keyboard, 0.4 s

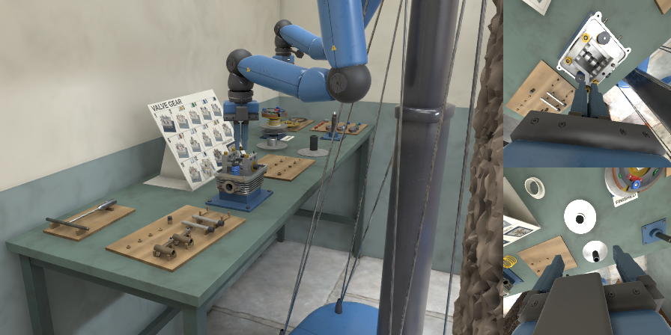R 128 219 1827, 0 100 0, 60 0 80, 94. L -31 306 1196, -1 100 0, 100 1 9, 9. Base. Camera 484, 0 30 95, 100 0 0

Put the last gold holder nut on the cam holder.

L> d32 f8 w42 q17 x9
